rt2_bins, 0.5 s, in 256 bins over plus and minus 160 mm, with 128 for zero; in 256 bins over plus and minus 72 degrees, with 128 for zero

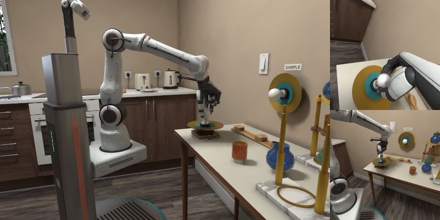R 479 -262 131, -1 0 -100, 98 21 0, 47, tips 21 31 177, 34 98 178, 9 101 178, -14 61 79, -31 59 72. Base. Camera -427 -929 366, 66 73 -19, 74 -68 -3

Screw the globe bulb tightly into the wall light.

0 128 129 125 128 128 116 195 128 128 128 128 128 128 128 128 128 128 128 128 128 128 128 128 128 128
